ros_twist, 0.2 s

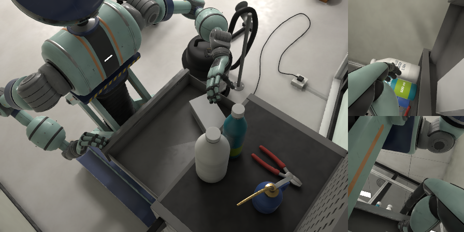R 194 -176 55, 89 45 8, -7 -3 100, 8, tips 15 34 124, 21 56 125, 5 57 122, -12 67 121. L 444 211 148, 73 -29 -62, -5 88 -47, 96, tips 15 30 112, 21 -124 112, 4 -124 114, -13 -125 110. Camera 782 -332 1080, -39 34 -86, 75 66 -8

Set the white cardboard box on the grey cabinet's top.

right_twist: {linear: {x: 0.000, y: 0.000, z: 0.000}, angular: {x: 0.00, y: 0.00, z: 0.00}}
right_gripper: {position: 0.000}
right_thumb: {thumb_x: 0.000, thumb_y: 0.000, thumb_z: 0.000}
right_index: {index_x: 0.000, index_y: 0.000, index_z: 0.000}
right_middle: {middle_x: 0.000, middle_y: 0.000, middle_z: 0.000}
right_ring: {ring_x: 0.000, ring_y: 0.000, ring_z: 0.000}
left_twist: {linear: {x: -0.082, y: -0.044, z: -0.073}, angular: {x: 0.75, y: -0.17, z: -0.74}}
left_gripper: {position: 0.096}
left_thumb: {thumb_x: 0.000, thumb_y: 0.000, thumb_z: 0.000}
left_index: {index_x: 0.000, index_y: 0.000, index_z: 0.000}
left_middle: {middle_x: 0.000, middle_y: 0.000, middle_z: 0.000}
left_ring: {ring_x: 0.000, ring_y: 0.000, ring_z: 0.000}
